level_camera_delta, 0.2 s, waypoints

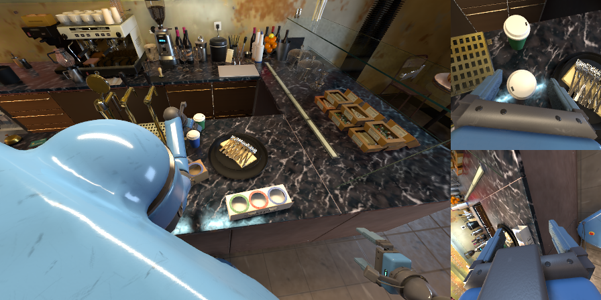R 449 610 114, 2 71 71, -2 71 -71, 94. L -197 632 737, 21 80 56, 94 -1 -34, 94. Base. Head 41 49. Camera 1709, 0 75 66, 100 0 0

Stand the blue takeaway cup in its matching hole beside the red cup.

R500500500 L500503500500500500500 B500500500
